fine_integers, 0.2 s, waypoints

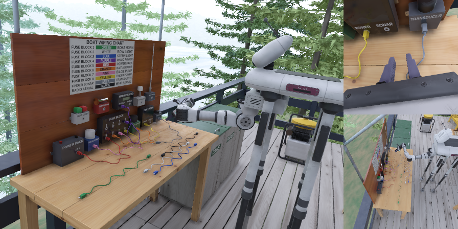R 860 -221 88, 70 12 -71, 16 -99 -1, 26. Base. Camera -51 1485 732, 44 -85 -30, -87 -49 11
86026,-22142,8801,-28309,-2223,-11704,2580,0,0,0

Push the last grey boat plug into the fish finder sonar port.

82146,-17736,8701,-27858,-3539,-11510,2580,12,-4,0
